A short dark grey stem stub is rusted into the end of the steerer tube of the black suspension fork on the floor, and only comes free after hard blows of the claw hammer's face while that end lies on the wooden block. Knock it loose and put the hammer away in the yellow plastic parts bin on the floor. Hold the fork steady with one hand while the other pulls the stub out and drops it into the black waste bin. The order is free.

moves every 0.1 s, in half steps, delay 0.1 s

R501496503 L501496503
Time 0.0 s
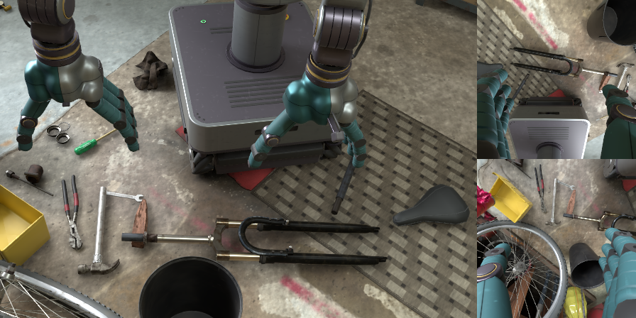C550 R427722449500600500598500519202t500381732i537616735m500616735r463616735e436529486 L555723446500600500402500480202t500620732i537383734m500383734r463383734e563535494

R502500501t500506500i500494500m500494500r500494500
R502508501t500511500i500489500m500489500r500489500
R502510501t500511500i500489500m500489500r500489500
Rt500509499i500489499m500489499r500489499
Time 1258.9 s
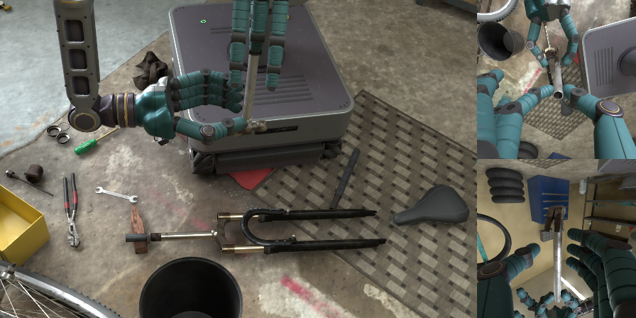C550 R514721476600500510490500600057t500450733i537535735m500535735r463535735e436613496 L522671479500600500506500600015t500527732i537376732m500483734r463376732e591500507

Rt500504498i500498499m500498499r500498499
Rt500501500i500499500m500500499r500500499
Rt500503500i500501500m500501500r500501500
Rt500505500i500498500m500498500r500499500
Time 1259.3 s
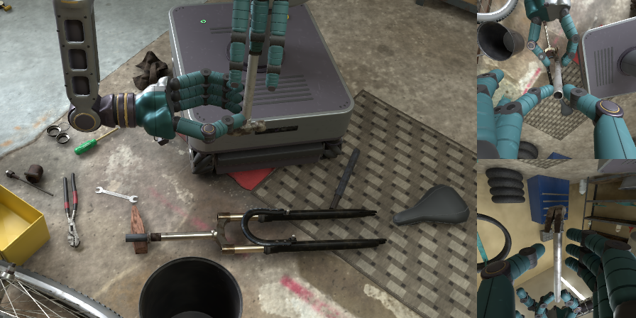C550 R514721476600500510490500600045t500459731i537533734m500533734r463533734e436613496 L522671479500600500506500600015t500527732i537376732m500483734r463376732e591500507

Rt500510498i500496499m500496499r500496499
Rt500500501i500501500m500500501r500500501
Rt500500501m500502501r500501501
Ri500503501
Rm500501500r500501500
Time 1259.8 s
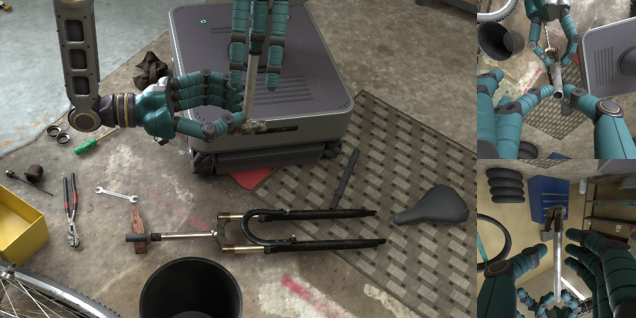C550 R514721476600500510490500600040t500464732i537533734m500533735r463533735e436613496 L522671479500600500506500600015t500527732i537376732m500483734r463376732e591500507

hold
hold
R524498504
R545496506
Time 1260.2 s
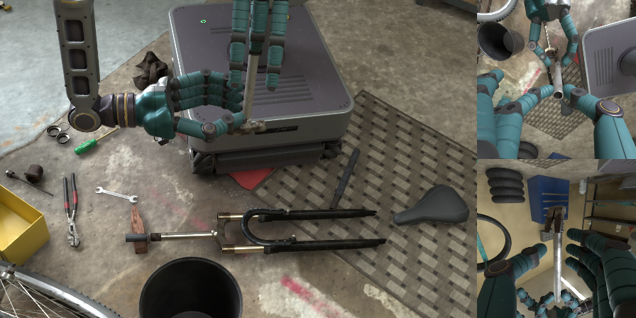C550 R514721476600500510490500600041t500464732i537534735m500533735r463534735e436613496 L522671479500600500506500600015t500527732i537376732m500483734r463376732e591500507

R541496506
R516496502
hold
hold
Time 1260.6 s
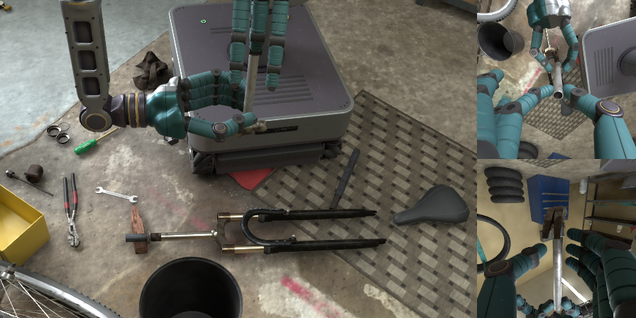C550 R520722477600500510490500600041t500464732i537534735m500533735r463534735e438613494 L522671479500600500506500600015t500527732i537376732m500483734r463376732e591500507

R501496503
Rt500502500i500499500m500499500r500499500 L502494501500504500500
R500496504t500505498i500497499m500498499r500497499 L502494501500510500500
R500494504t500502500i500499500m500499500r500499500 L501494503500516500500
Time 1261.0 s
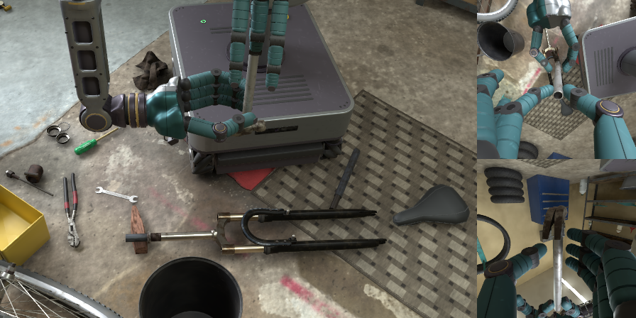C550 R520722477600500510490500600041t500464732i537534735m500533735r463534735e438613494 L522671479500600500507500600015t500527732i537376732m500483734r463376732e591500507

R502494505i500498500m500499500r500499500 L501492503500520500500
L501492503500520500500
R503496503t500499500i500499500 L502492501500520500500
L499494502500514500500
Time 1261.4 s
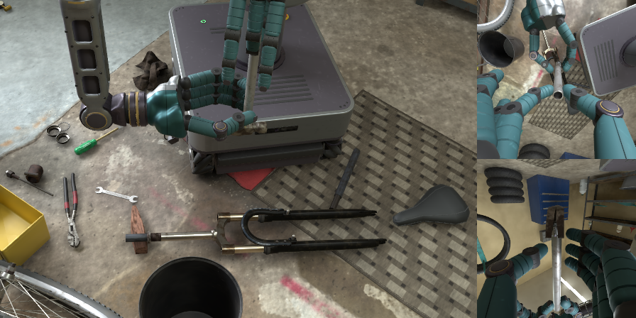C550 R520721478600500510490500600038t500466732i537532735m500532734r463532735e438612494 L522671479500600500519500598015t500527732i537376732m500483734r463376732e593501506

hold
hold
hold
R501496503 L503492503500496500500
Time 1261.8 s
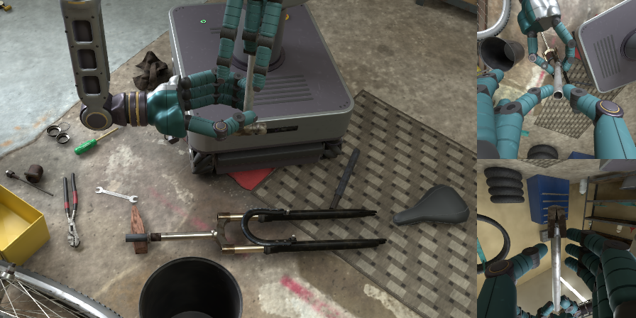C550 R520721478600500510490500600038t500465732i537532735m500532734r463532735e438612494 L522671478500600500526500597015t500527732i537376732m500483734r463376732e594502506

Rt500502500i500497500m500497500r500497500 L503492503500492500500
Rt500505500i500495500m500495500r500495500
Ri500495500r500495500 L500494500
Rt500505500i500495500m500495500r500495500
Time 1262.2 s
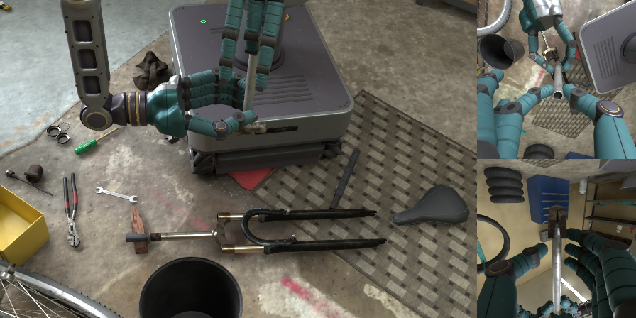C550 R520721478600500510490500600035t500467732i537530735m500530734r463530735e438612494 L522671479500600500522500598015t500527732i537376732m500483734r463376732e594502506

Rt500505500i500495500m500495500r500495500
Ri500495500m500495500r500495500
Rt500504500i500495500m500495500r500495500
Rt500504500i500495500m500495500r500495500 L501492503
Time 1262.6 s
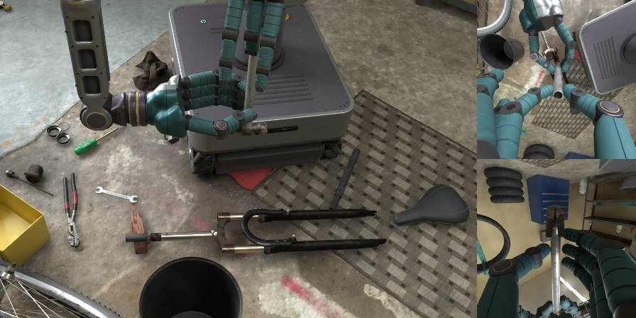C550 R520721478600500510490500600023t500473732i537524735m500524735r463524735e438612494 L522671478500600500522500598015t500527732i537376732m500483734r463376732e593502506

Rt500499500i500501500m500495500r500495500
Rt500503499i500498499m500499499r500498499
Rt500510496i500495498m500496498r500496498
Rt500518493i500491497m500493497r500493497
